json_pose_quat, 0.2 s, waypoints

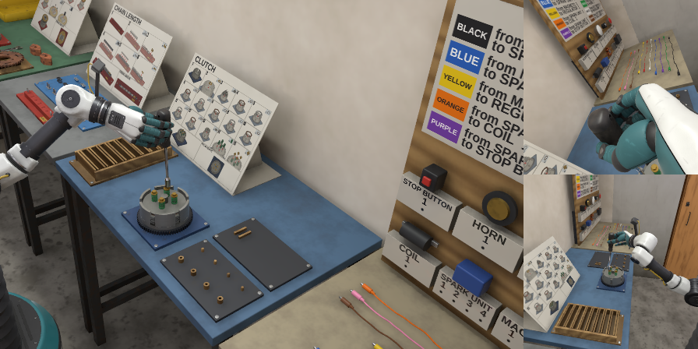R 565 -385 1149, 92 -1 -39, 2 -100 6, 25, tips 15 27 124, 21 65 125, 4 67 125, -12 65 121, -28 64 109. Base. Camera 63 -1514 1852, 48 67 -57, 84 -54 7
{"arm": {"position": [0.565, -0.385, 1.149], "rotation": [0.021, 0.833, 0.026, 0.552], "gripper": 0.025, "thumb": [0.015, 0.027, 0.124], "index": [0.021, 0.065, 0.125], "middle": [0.004, 0.067, 0.125], "ring": [-0.012, 0.065, 0.121], "little": [-0.028, 0.064, 0.109]}, "base": [0.000, 0.000, 0.000]}

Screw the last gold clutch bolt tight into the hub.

{"arm": {"position": [0.571, -0.386, 1.160], "rotation": [0.025, 0.833, 0.021, 0.552], "gripper": 0.010, "thumb": [0.016, 0.054, 0.115], "index": [0.021, 0.049, 0.119], "middle": [0.005, 0.057, 0.121], "ring": [-0.012, 0.062, 0.120], "little": [-0.027, 0.064, 0.109]}, "base": [0.000, 0.001, -0.001]}
